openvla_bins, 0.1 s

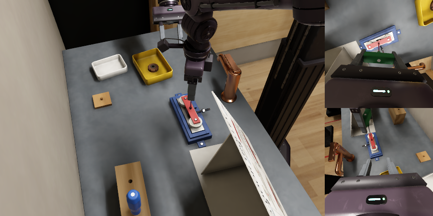R 32 -210 944, 8 100 4, -100 9 -5, 44. L 89 -65 837, 1 63 78, 17 -77 62, 75. Base. Camera 774, -2 -63 -78

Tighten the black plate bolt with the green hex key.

128 128 128 128 128 128 102 128 128 128 129 151 159 152 128 128 128
